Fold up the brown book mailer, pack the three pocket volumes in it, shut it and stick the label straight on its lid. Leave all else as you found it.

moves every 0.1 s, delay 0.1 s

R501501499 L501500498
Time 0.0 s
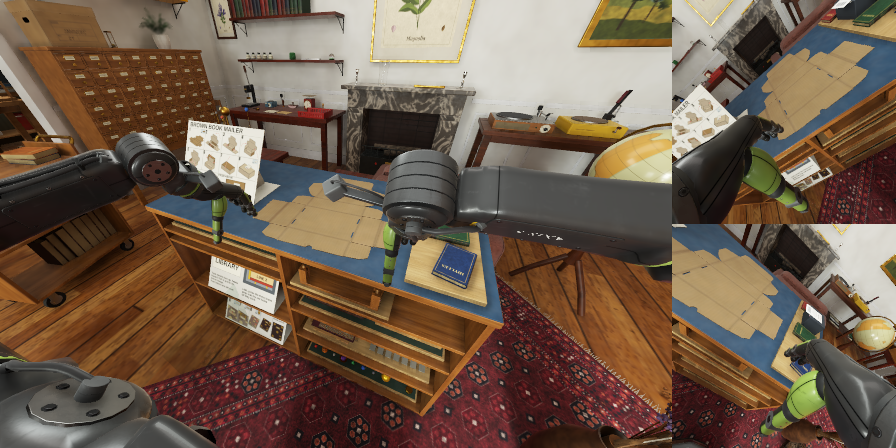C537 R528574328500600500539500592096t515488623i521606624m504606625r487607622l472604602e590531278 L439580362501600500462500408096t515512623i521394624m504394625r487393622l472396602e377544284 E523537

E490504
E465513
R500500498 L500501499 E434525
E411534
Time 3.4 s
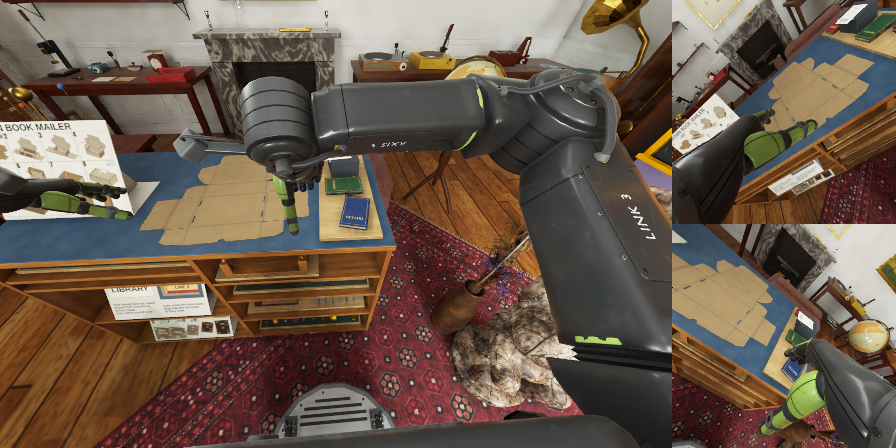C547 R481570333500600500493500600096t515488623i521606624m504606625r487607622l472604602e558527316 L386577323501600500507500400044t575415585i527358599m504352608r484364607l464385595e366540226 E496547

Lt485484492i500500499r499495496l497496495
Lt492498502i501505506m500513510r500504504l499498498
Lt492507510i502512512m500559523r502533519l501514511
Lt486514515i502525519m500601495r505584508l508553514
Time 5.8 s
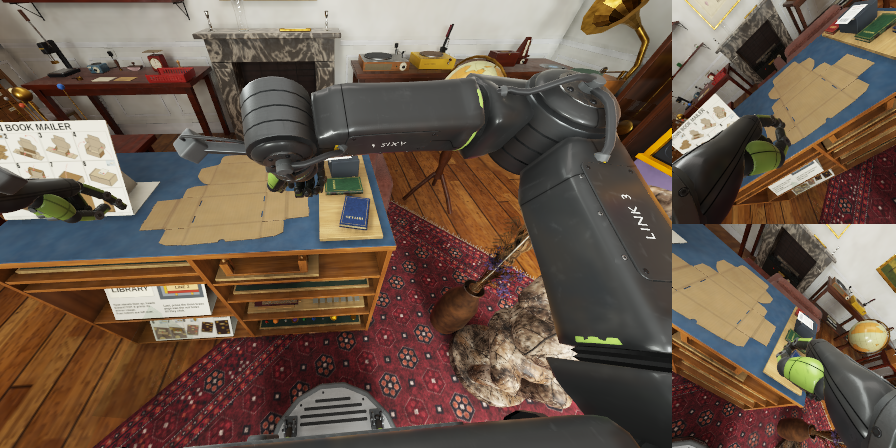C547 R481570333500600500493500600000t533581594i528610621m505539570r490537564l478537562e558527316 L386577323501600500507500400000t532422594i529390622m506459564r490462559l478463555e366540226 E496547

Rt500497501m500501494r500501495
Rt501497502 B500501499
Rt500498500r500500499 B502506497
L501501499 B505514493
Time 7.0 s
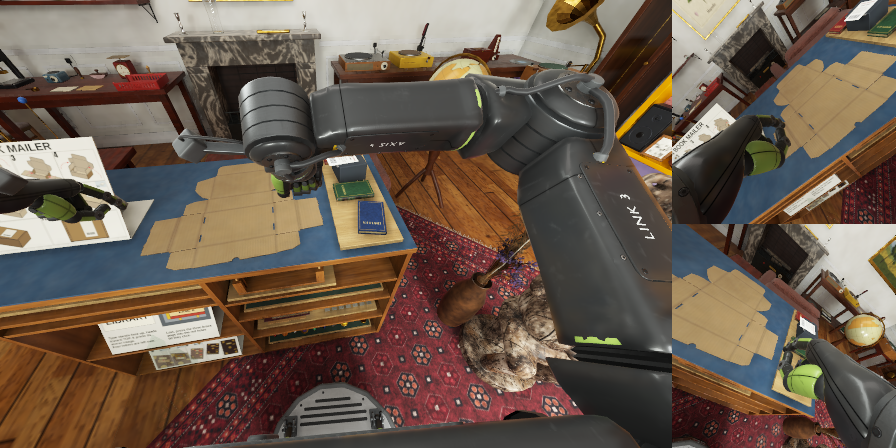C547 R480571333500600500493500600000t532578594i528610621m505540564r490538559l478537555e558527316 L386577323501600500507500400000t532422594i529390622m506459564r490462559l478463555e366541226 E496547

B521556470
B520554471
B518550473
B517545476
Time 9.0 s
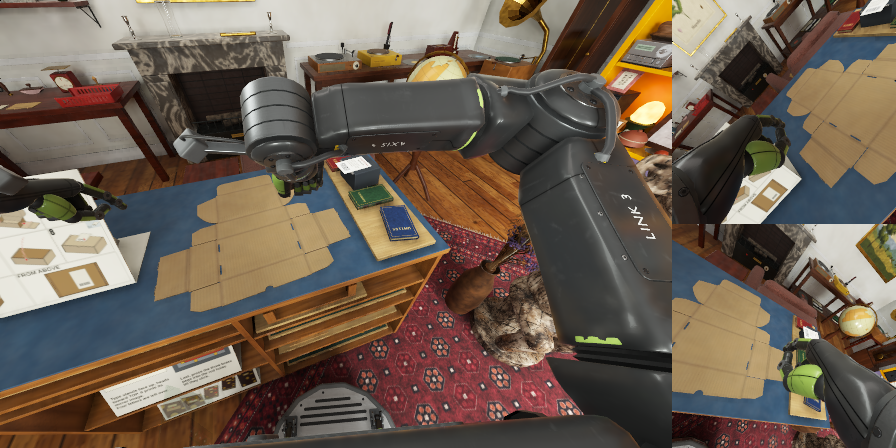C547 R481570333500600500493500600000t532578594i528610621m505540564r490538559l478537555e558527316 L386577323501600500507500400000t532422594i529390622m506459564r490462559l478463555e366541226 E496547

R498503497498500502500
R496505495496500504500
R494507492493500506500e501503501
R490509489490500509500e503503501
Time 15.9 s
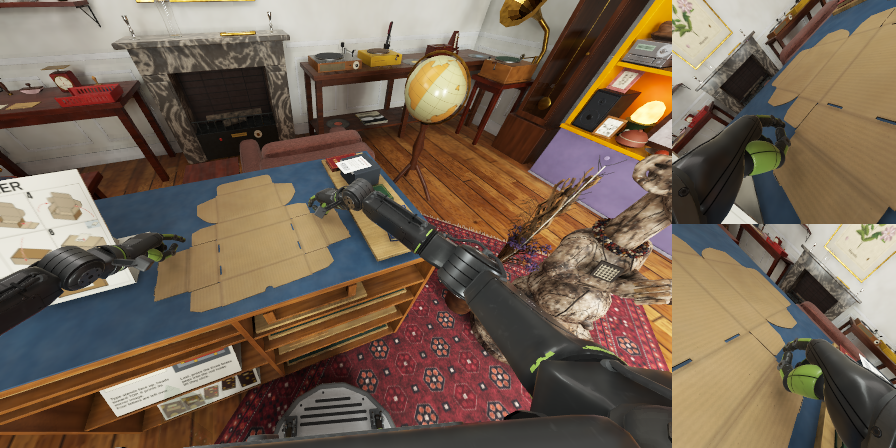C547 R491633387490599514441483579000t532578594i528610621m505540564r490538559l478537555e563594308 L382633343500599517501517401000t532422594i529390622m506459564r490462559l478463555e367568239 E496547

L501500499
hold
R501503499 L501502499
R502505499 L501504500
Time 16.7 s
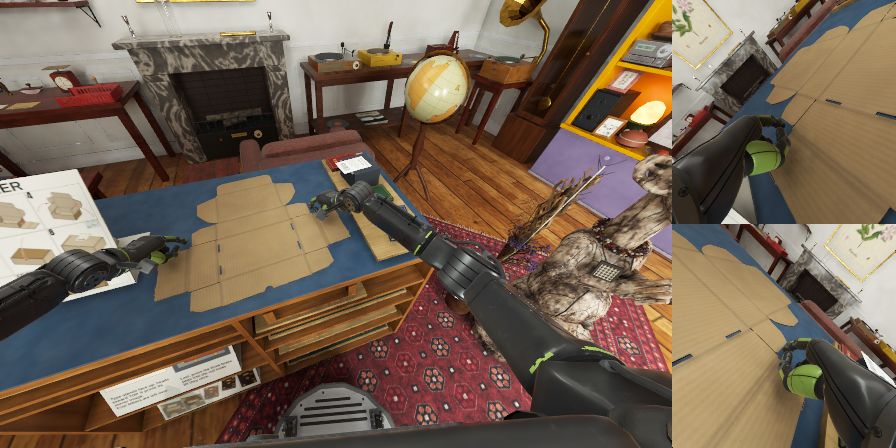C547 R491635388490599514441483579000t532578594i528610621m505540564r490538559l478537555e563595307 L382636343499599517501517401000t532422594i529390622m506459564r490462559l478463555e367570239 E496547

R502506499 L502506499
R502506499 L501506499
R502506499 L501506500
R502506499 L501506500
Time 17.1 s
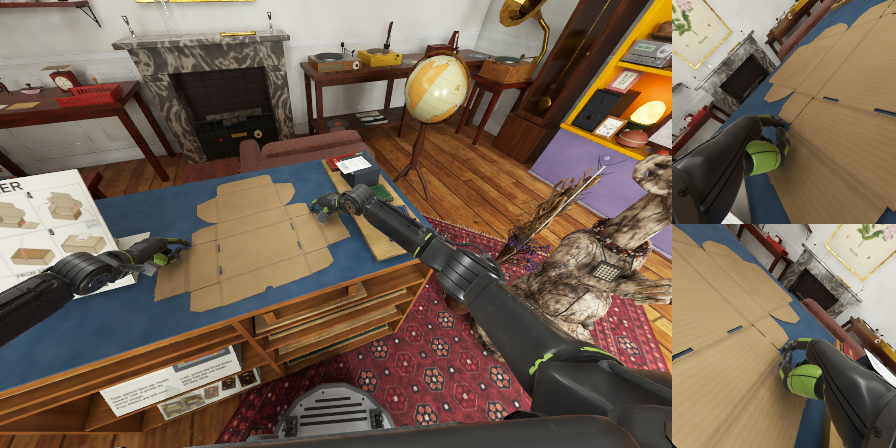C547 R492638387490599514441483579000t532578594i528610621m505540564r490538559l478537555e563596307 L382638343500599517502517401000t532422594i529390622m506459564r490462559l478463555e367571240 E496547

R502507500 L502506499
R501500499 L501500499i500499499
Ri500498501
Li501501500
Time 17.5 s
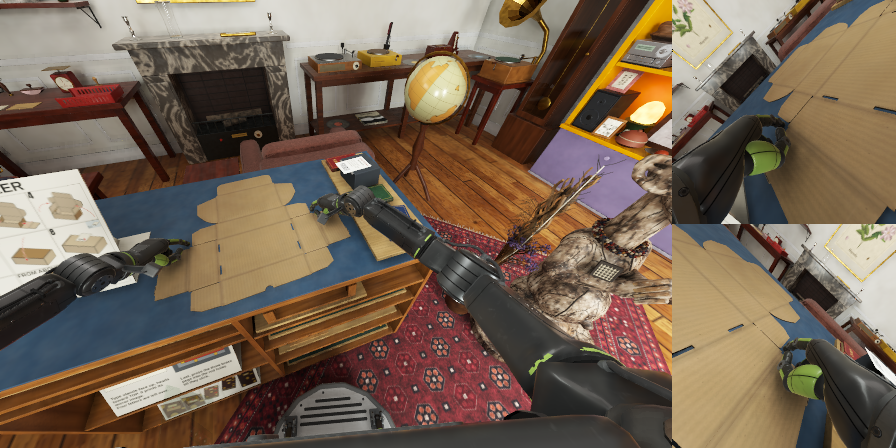C547 R492638388490598514441483579000t532578594i528610621m505540564r490538559l478537555e563596307 L382638343499598517502517402000t532422594i529389621m506459564r490462559l478463555e367572240 E496547

Li500501500
R501501499i500500501 Li500502501
hold
hold
R504502494500501500500i500501499 L504501494
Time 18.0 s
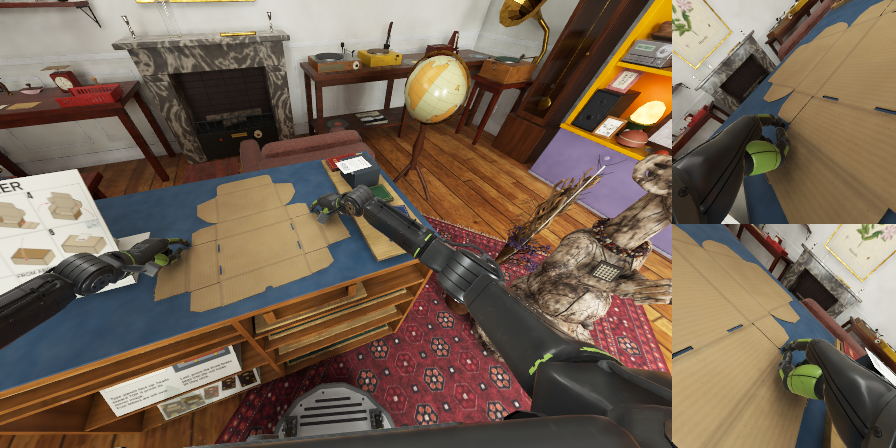C547 R492638388490598514441483579000t532578594i529611622m505540564r490538559l478537555e563596307 L382638343499598517502517402000t532422594i529390621m506459564r490462559l478463555e367572240 E496547

R508504486 L507502487
R512503477499500499500 L510502479499500500500
R513501469498500499500i500496501 L513501472498500500500i500502501
R513500464498500499500i500494502 L514500469497500500500i500503501
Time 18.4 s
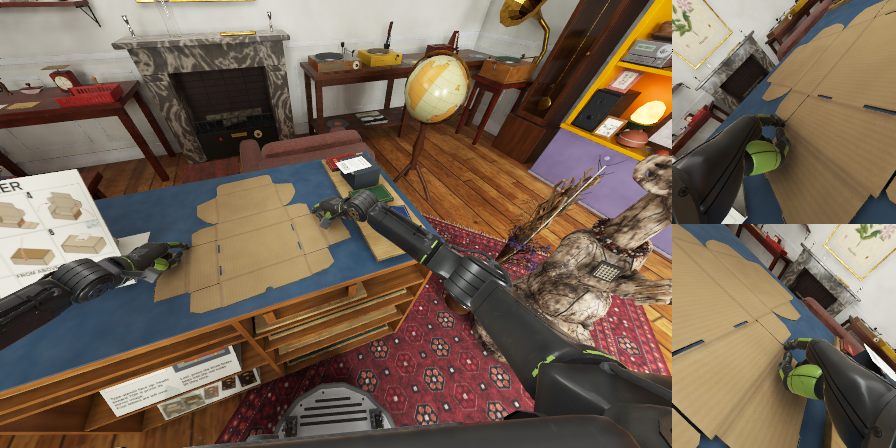C547 R495638381490599513441483579000t532578594i529614620m505540564r490538559l478537555e571600302 L385638337500599517502517401000t532422594i529388621m506459564r490462559l478463555e366566236 E496547

R512500463498500498500 L513500469497500500500
R512501463497499498500i501495502 L513501470497500500500i500504501
R512501463 L513501469i501503501
R512501463497499498500i501495502 L514501469497500500500
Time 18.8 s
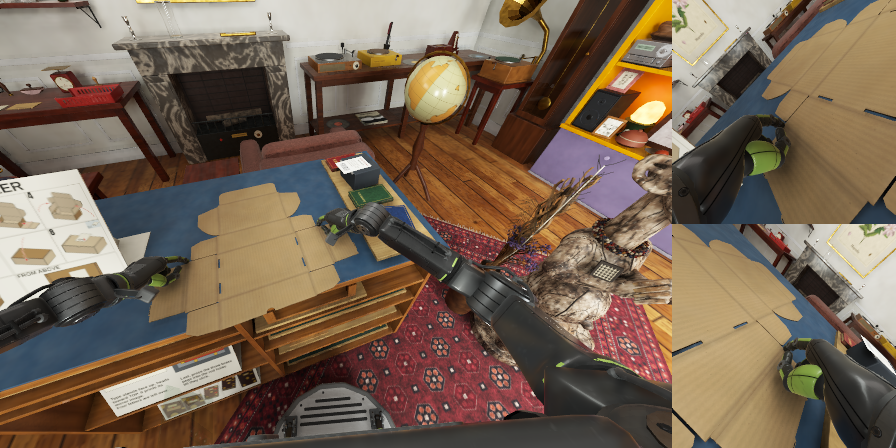C547 R500638366492599511441486580000t532578594i528611621m505540564r490538559l478537555e581603296 L389638325500599514502514401000t532422594i528389621m506459564r490462559l478463555e365554233 E496547

R512501463 L514501468
R512502463497500498500 L514501468497500500500i502504501
R511502462497499498500e519499488 L513501469497501500500
R508502472 L510501477
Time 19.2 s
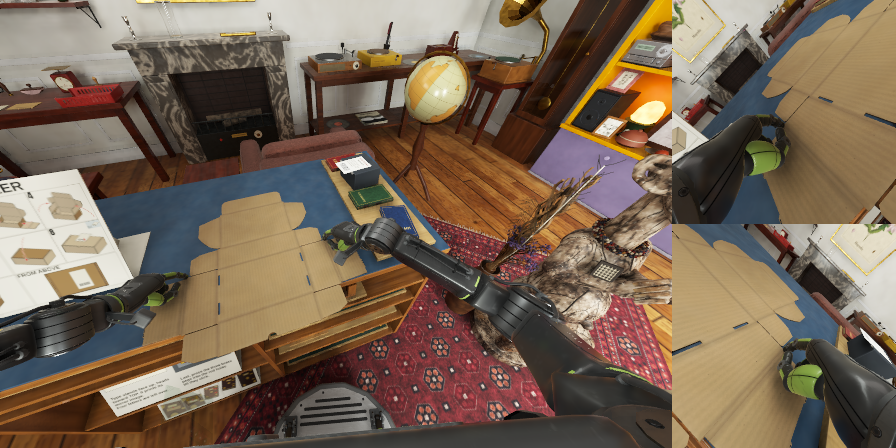C547 R505637351493599509441489580000t532578594i528610621m505540564r490538559l478537555e589605289 L395637312499599511503511401000t532422594i528390621m506459564r490462559l478463555e365544231 E496547

R503503487498499499500i502496502 Li502503501
L502502497i502503502
hold
R500503499i503497501 L501502499499500500500i502502501
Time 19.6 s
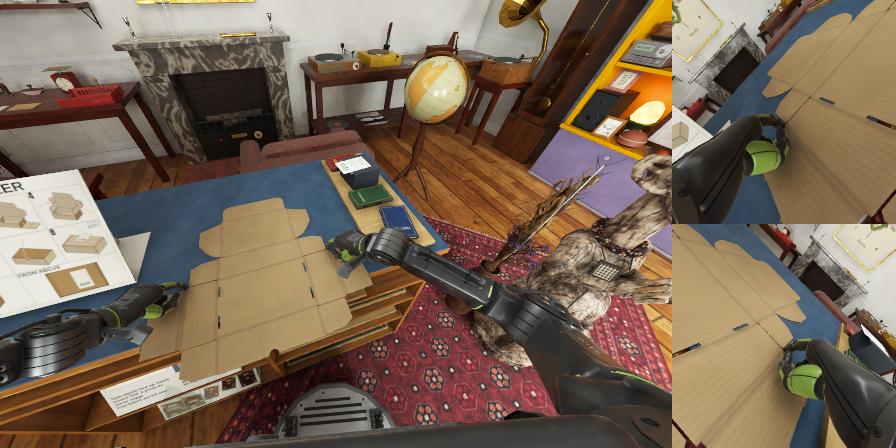C547 R506637346494599508441490580000t532578594i528609622m505540564r490538559l478537555e590605288 L396637308500599510502510401000t532422594i528391622m506459564r490462559l478463555e365542231 E496547

R500492499 L501490500
R499475499i503498500 L501473502i502501500
R497467493500496501500i501498500 L503465511499500500500i501499499
R495472481501492502500i499502499 L507468521500499499500i499498499
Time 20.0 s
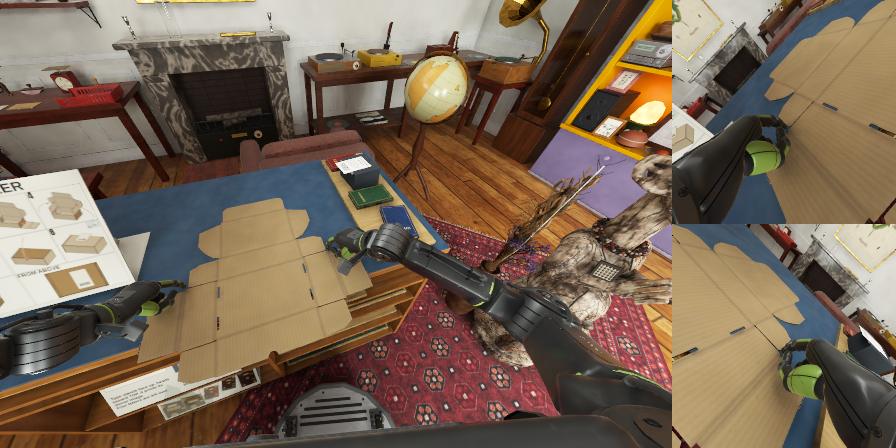C547 R506630345494600508440490580000t532578594i531607623m505540564r490538559l478537555e591602291 L396630309500600509502509400000t532422594i530393622m506459564r490462559l478463555e367534230 E496547

R493485471502490503500i498503499 L510479529501498498500i499498499
R491497467503490504500 L511490534501498498500e495527513
R491505466503489504500 L511497535501498498500e492560504
R492506470502490503500i500501500 L508498530501497499500
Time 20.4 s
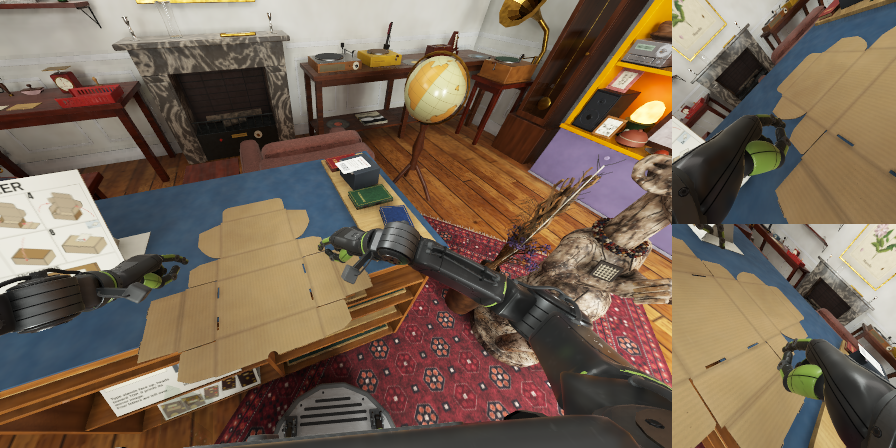C547 R501625334488599510430485570000t532578594i529609622m505540564r490538559l478537555e594603287 L400622322502599510506510401000t532422594i529391621m506459564r490462559l478463555e364547234 E496547

R493505473501492503500 L507498525501497499500
R494504476502492503500 L507498523501498499500
R495506475502492503500 L509498526501499499500
R492507467502489504500 L511498534502497498500
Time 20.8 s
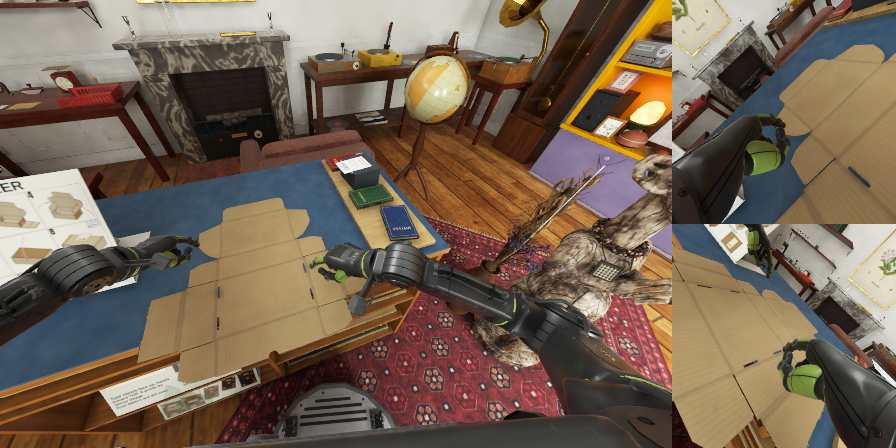C547 R498626323483598511422480560000t532578594i529610622m505540564r490538559l478537555e597605283 L403621333504599511510510401000t532422594i529391621m506459564r490462559l478463555e369577237 E496547

R489509458503486505500 L513498543502496498500
R488509454504485506500 L514498547502496498500
R488509453503485506500 L515497548502496498500
R488509453503485506500 L515497548502496497500
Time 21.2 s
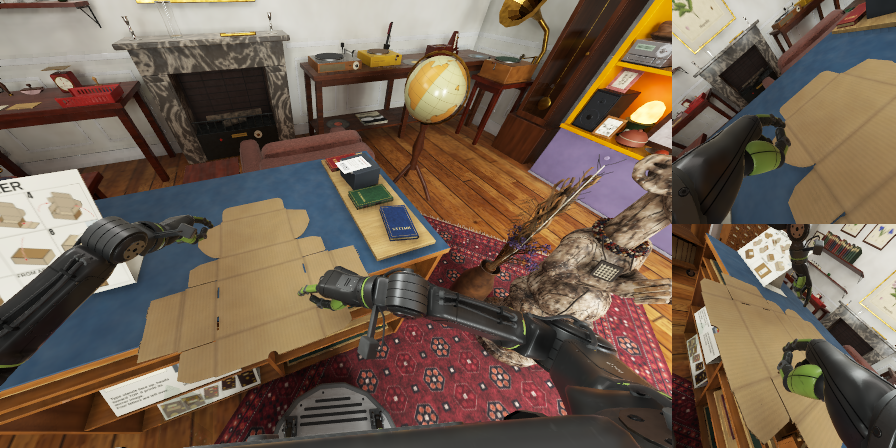C547 R492630305474596511414472542000t532578594i529610622m505540564r490538559l478537555e599608275 L409620352507599513515511402000t532422594i529391621m506459564r490462559l478463555e379593256 E496547

R488509457503486505500 L514497548502496497500
R493506473502491503500 L514498548502495498500
R498502490e501498501 L514498548502495498500
Re502496503 L513498548502495497500
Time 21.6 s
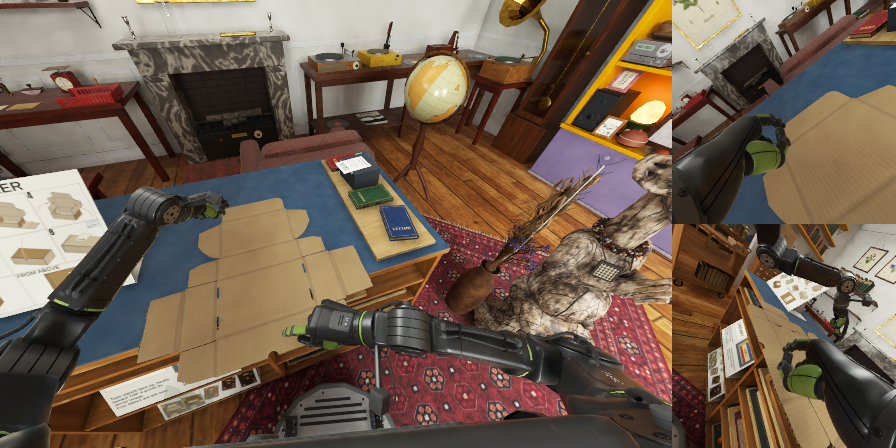C547 R488632291467594510410466526000t532578594i529610622m505540564r490538559l478537555e600609271 L416619373510598514521512403000t532422594i529391621m506459564r490462559l478463555e392596275 E496547

L513498548503495497500
L513498548503495498500
L513497548503496498500
L512498548503496497500
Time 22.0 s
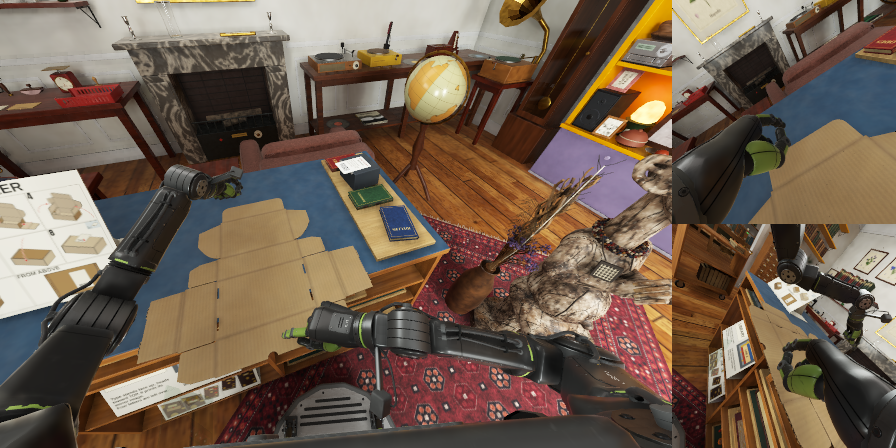C547 R488633290467594509410466526000t532578594i529610622m505540564r490538559l478537555e600609271 L422618394513598517527513405000t532422594i529391621m506459564r490462559l478463555e406592291 E496547

L511499545502495497500
L507500528
hold
hold
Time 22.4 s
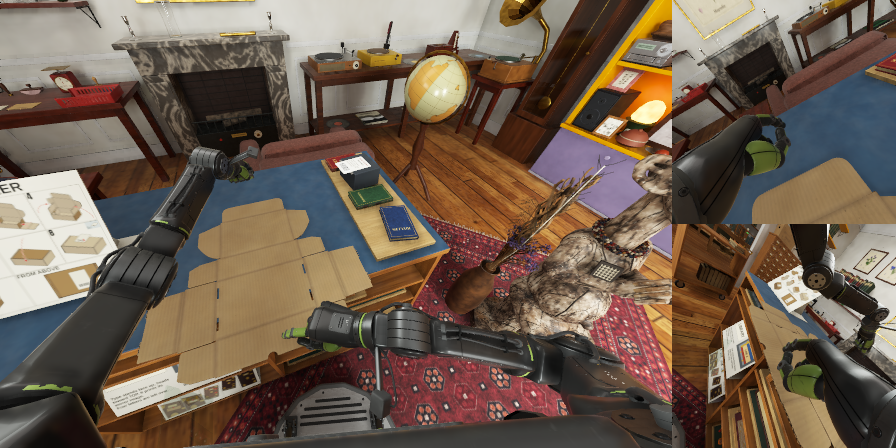C547 R488633290467594509410466527000t532578594i529610622m505540564r490538559l478537555e599609271 L426617409516597518531513406000t532422594i529391621m506459564r490462559l478463555e416584301 E496547

hold
hold
hold
R500501500
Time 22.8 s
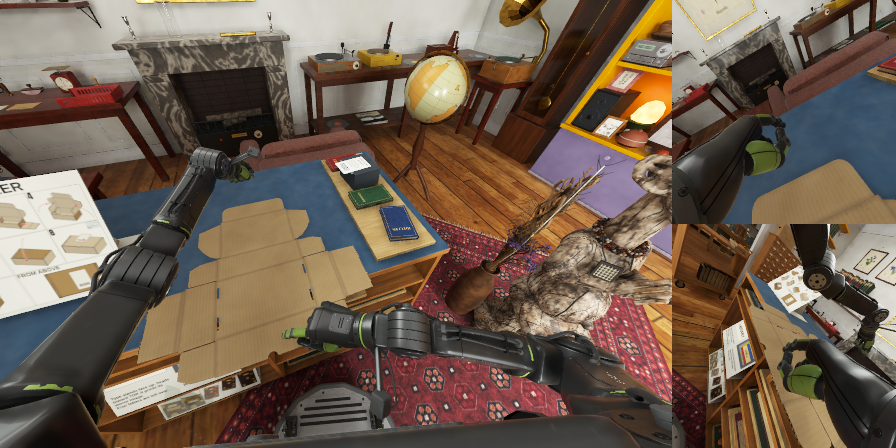C547 R488633290467594509410466526000t532578594i529610622m505540564r490538559l478537555e600609271 L426617409515597519532514406000t532422594i529391621m506459564r490462559l478463555e416585301 E496547

R499502500 L499501499
hold
R500501499
hold
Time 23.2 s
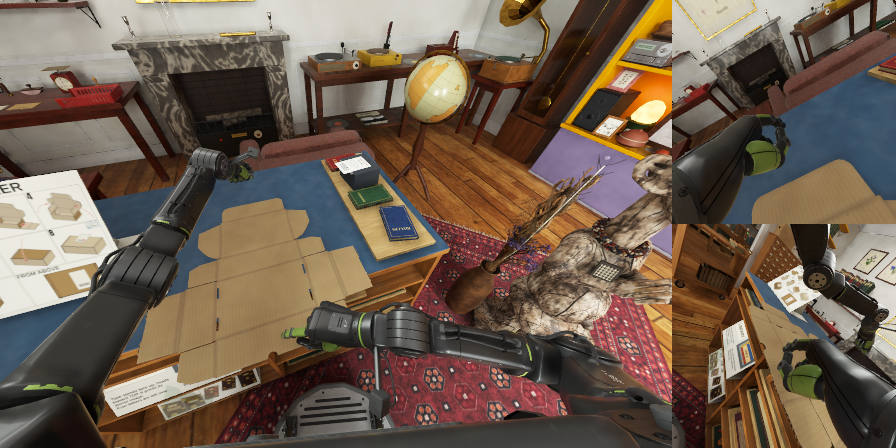C547 R488633291467594509410466526000t532578594i529610622m505540564r490538559l478537555e599609271 L426617409515597519532514406000t532422594i529391621m506459564r490462559l478463555e416585301 E496547

hold
Lt502499500i500497499m500501501
Lt510494498i499489495m499503515r500501505l500500501
Lt518487494i498480489m499480551r499496535l500501516
Lt520482487i498477484m499424557r496455561l493481544
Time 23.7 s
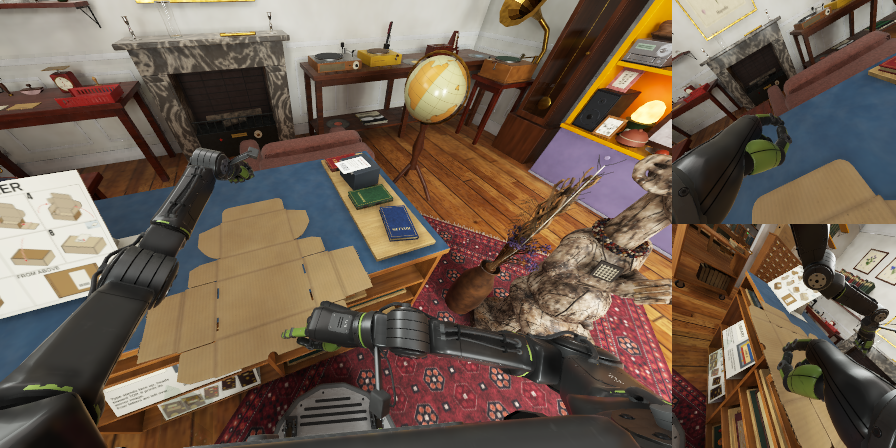C547 R488633291467594509410466526000t532578594i529610622m505540564r490538559l478537555e599609271 L426617409515597519532514406000t543416593i528379616m505462587r490465570l478464559e416585301 E496547

Lt514480481i498479482m499389520r493399535l482435542
Lt507486483m499410485r494404504l481417512
Lt499492490i500493492r497446482l489439488
Lt498497497i500500499m500491491l499482490
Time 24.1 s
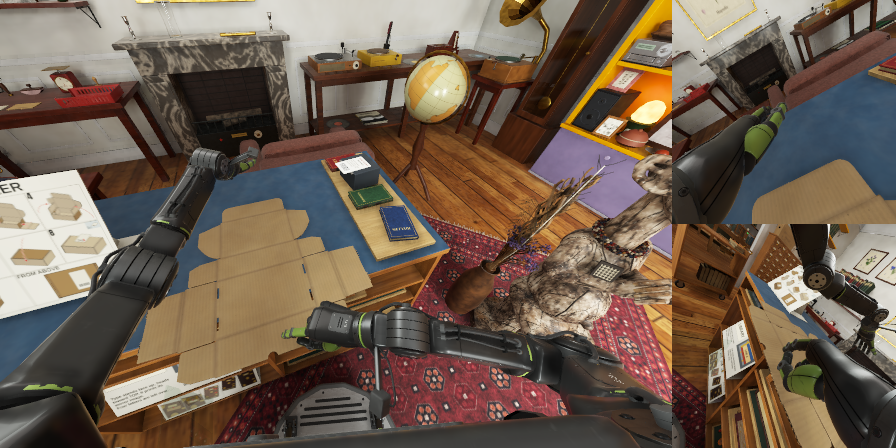C547 R488633291467594509410466526000t532578594i529610622m505540564r490538559l478537555e599609271 L426617409515597519532514406027t558397574i527358598m504350606r483364606l459385593e416585301 E496547

Lt501501501i499517511m500508506r500501501l500496496
Lt504504504i497540515m501533516r501519509l501507504
Lt505506505i497547506m501551510r503542509l504524508
Lt505505504i498538496m500548499r503549499l507539503
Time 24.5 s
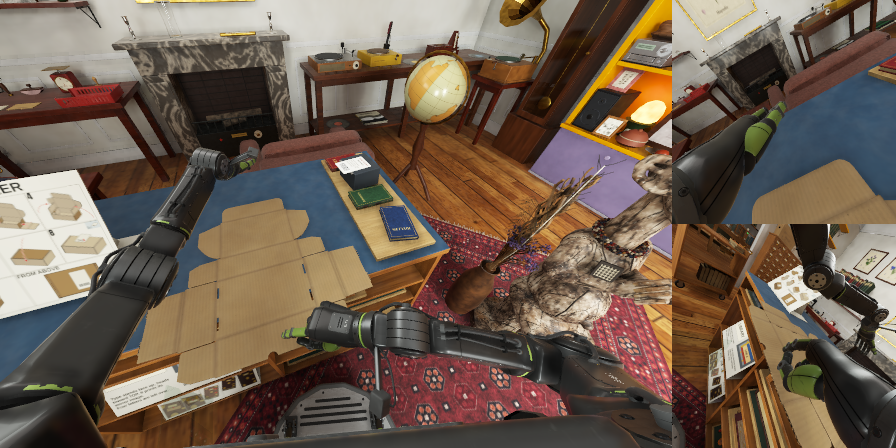C547 R488633291467594509410466526000t532578594i529610622m505540564r490538559l478537555e599609271 L426617409515597519532514406000t560399577i524397612m505383620r485385614l462393597e416585301 E496547

Li499522494m500530494r502537492l506536495
Lt503503501i500510496l503521492
Lt502502501m500507497l501508496
Lr500501499l501503498
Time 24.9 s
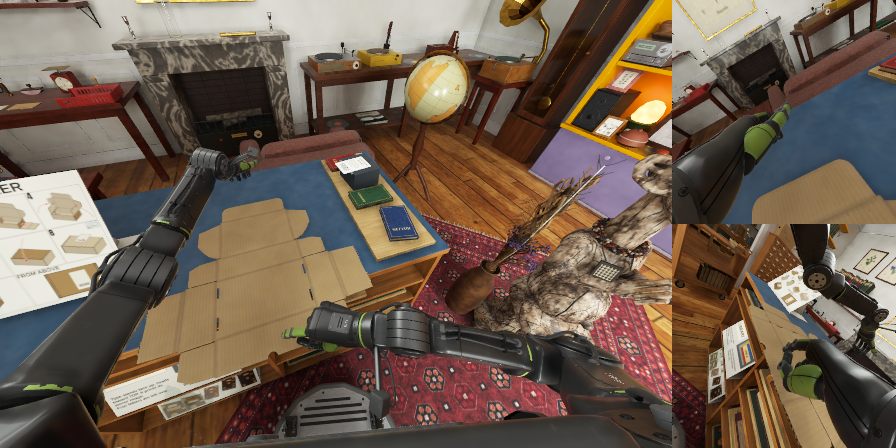C547 R488633291467594509410466526000t532578594i529610622m505540564r490538559l478537555e599609271 L426617409515597519532514406000t564403579i523419605m505414613r487422606l467430592e416585301 E496547

R500505498 L501507499i500506496m500509493r500507495l501505495
R499512497 L501519498t499500500i500507496m500508494r500507495l501506495
R498518497500501500500 L500528498t498500500i500507496m500507496r500507496
R498519497 L500528499t497499500i499506497m500507497r501506497l501504498
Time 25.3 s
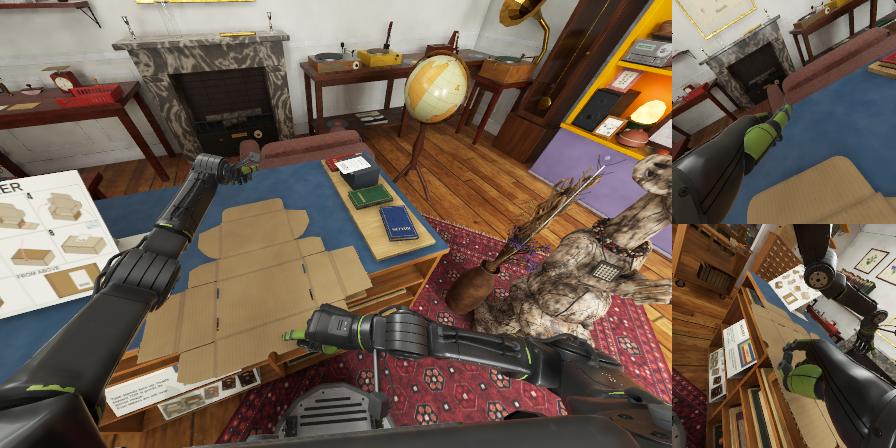C547 R487637290467594509410466527000t532578594i529610622m505540564r490538559l478537555e599611269 L426624409515597519532514406000t563404579i523426600m505423606r487429601l469436587e417587300 E496547

R499517498 L501527500t495498499i499506496m500507496r501506496l500504498
R500514499 L500526500t494497499i500506497m500506496r500505496l500504498
R500513499 L500520499t503501500i500502500m500501501r500501500l500503500
R501513499 L500510499501500500500
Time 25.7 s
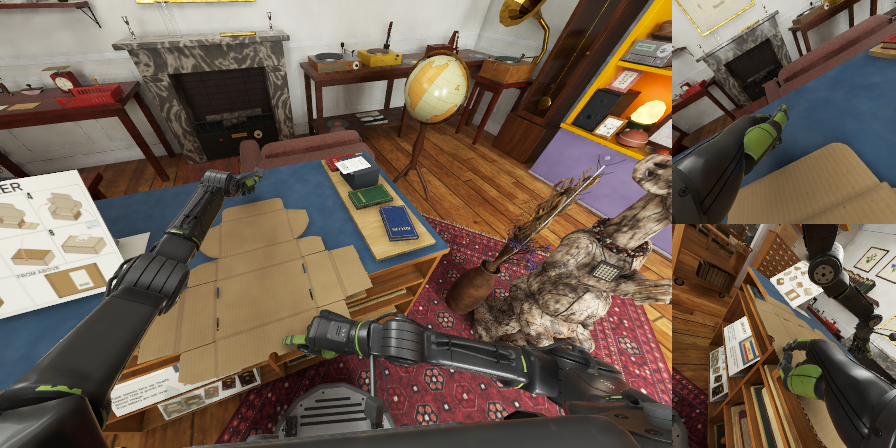C547 R487643290467594509410466527000t532578594i529610621m505540564r490538559l478537555e599612267 L426634409515597519532514406000t559402579i523433597m505430602r487435597l469441585e420589300 E496547

R500513499 Lm500499502
R500513499 L500500499
R500510499i500499500 L502499494
L505497485
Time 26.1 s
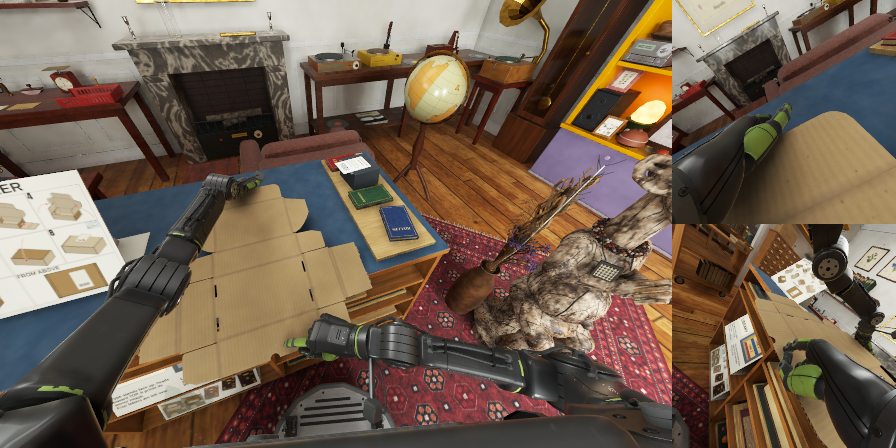C547 R487647290467594509410466527000t532578594i529611621m505540564r490538559l478537555e599612265 L426635408515597520532514406000t564404579i522432598m505429604r488434599l470441585e419590299 E496547

Ri500498500 L507494479e481513484
Ri500497501 L506489480e482509486
L505484484
Ri499498501 L504480489
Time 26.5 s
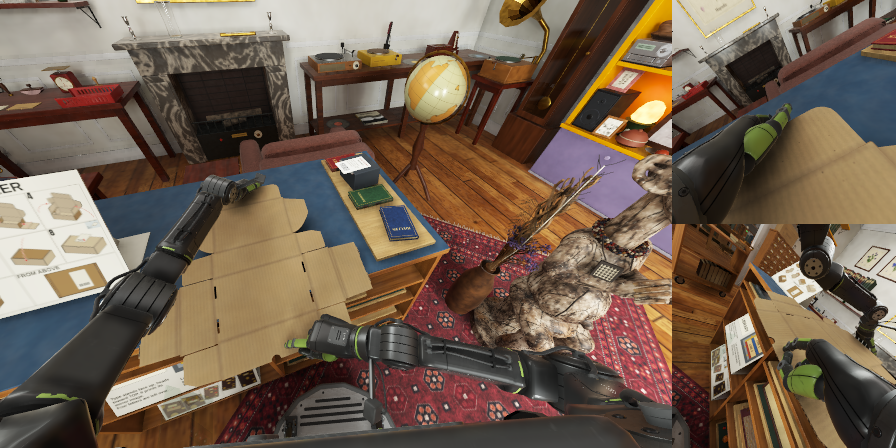C547 R487648290467594509410466527000t532578594i529609621m505540564r490538559l478537555e599612266 L428630401515597520532515406000t564404579i522432598m505429604r488434599l470441585e412595293 E496547

L503476493
L501475495
R500493499 L501480496
R500478499 L501491498
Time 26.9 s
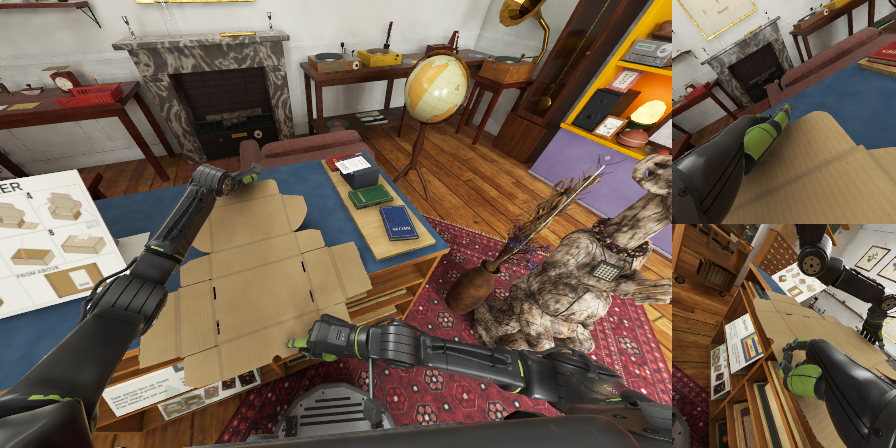C547 R487646290467594509410466527000t532578594i528608622m505540564r490538559l478537555e599612266 L429620398515597520532514406000t564404579i522432598m505429604r488434599l470441585e410594292 E496547

R497469503500502501500i500501500
R492469509500505501500
R485477517500509501500
R478488526501514501500 L500500499
